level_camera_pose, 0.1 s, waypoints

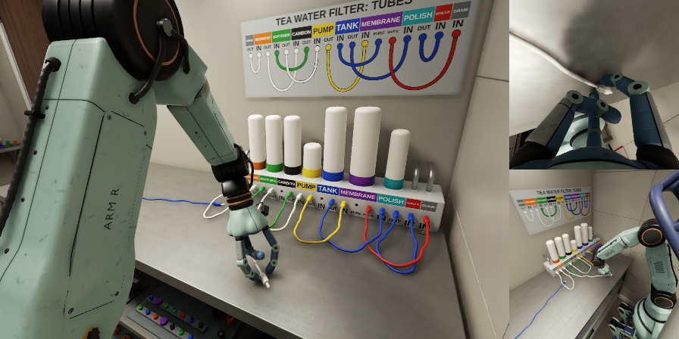R -14 417 456, 21 91 -35, 47 -41 -78, 31, tips 0 29 102, 18 11 147, -18 10 146. Base. Camera 430, -2 35 94, 100 6 0
R496604364521591465547459422031t500500500i500500500m500500500 B500500500

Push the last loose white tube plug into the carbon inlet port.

R496604364521591465548459422029t500499500i496498500m504498500
